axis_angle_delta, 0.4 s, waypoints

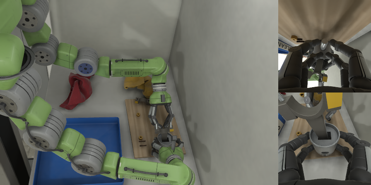R 581 -132 53, 6 86 -51, 100 -7 0, 60, tips 19 -38 146, 18 39 146, -18 35 146, -18 -35 146. L 587 -41 59, 3 -72 -69, 100 4 0, 21, tips 19 19 146, 18 -18 146, -18 -10 146, -18 10 146. Base. Camera 275 -760 1011, 18 69 -71, 98 -15 10

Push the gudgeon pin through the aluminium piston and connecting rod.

right position: 0.0 0.2 0.0; rotation: 0.95 0.20 0.25 0.3; gripper: 4.5; thumb: 0.0 2.9 -0.8; index: 0.0 -4.1 -1.4; middle: 0.0 -4.0 -1.5; ring: 0.0 4.0 -1.5
left position: -0.1 3.3 0.5; rotation: -0.22 -0.03 0.98 9.0; gripper: 3.1; thumb: 0.0 0.5 0.1; index: 0.0 -0.6 0.0; middle: 0.0 -1.2 0.1; ring: 0.0 1.2 0.1
base: 0.0 0.0 0.0
